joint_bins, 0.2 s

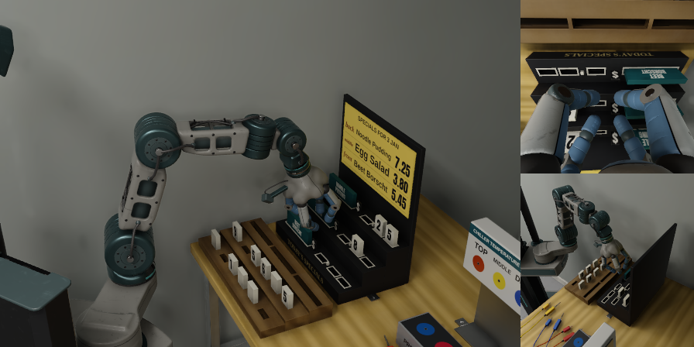R joints -19 69 10 93 -14 56 -46, 550 -260 150, 32 -18 -93, 94 18 29, 36, tips 0 -27 157, 27 0 157, 0 27 157, -27 0 157. Torso joints 537. Base. Camera -806 -851 1101, 76 42 -49, 49 -87 0

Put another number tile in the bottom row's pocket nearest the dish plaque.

107 145 100 164 133 121 126 57 128 128 128 128 128 128 128 128 128 128 128 128 128 128 128 128
